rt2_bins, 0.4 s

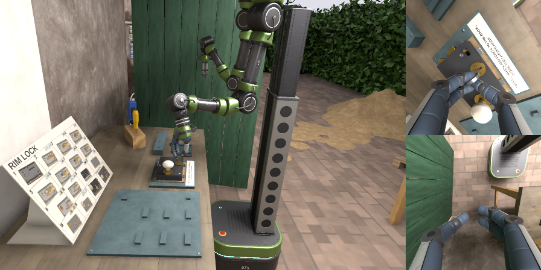R 325 -469 303, -1 0 -100, -8 100 0, 16, tips 0 -17 146, 12 16 147, -12 16 146. L 426 426 86, 18 -12 -98, -73 65 -22, 0, tips 0 2 144, 12 -5 146, -12 -5 145. Base. Camera 339 1507 616, -2 -93 -37, -100 -1 6

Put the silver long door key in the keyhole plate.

0 128 128 128 128 128 128 224 128 128 128 128 128 128 128 128 128 130 128 128 128 128 128 226 128 142 131 128 116 131 128 119 130 128 128 128
